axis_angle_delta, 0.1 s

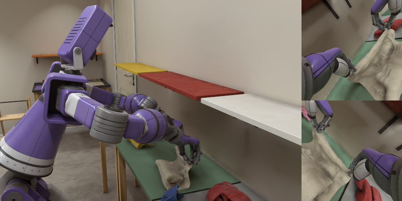R 511 -292 109, 18 -3 -98, 95 25 17, 0, tips 16 41 123, 20 55 125, 5 55 125, -12 51 122. L 546 -76 105, 18 -3 -98, -83 52 -17, 0, tips 13 -43 125, 22 -49 125, 3 -51 126, -13 -47 122. Base. Camera 17 -1287 605, 31 93 -22, 95 -32 -2

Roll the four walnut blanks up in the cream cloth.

right position: -1.5 0.2 0.6; rotation: -0.27 -0.56 0.78 2.5; thumb: 0.0 0.5 -0.2; index: 0.0 -0.3 -0.1; middle: 0.0 -0.2 -0.1; ring: 0.0 0.0 0.0
left position: -1.4 0.2 0.6; rotation: 0.12 -0.61 -0.78 2.5; thumb: 0.2 -1.1 -0.4; index: -0.2 0.8 -0.3; middle: 0.1 0.3 -0.2; ring: 0.0 0.0 0.0
base: 0.0 0.0 0.0
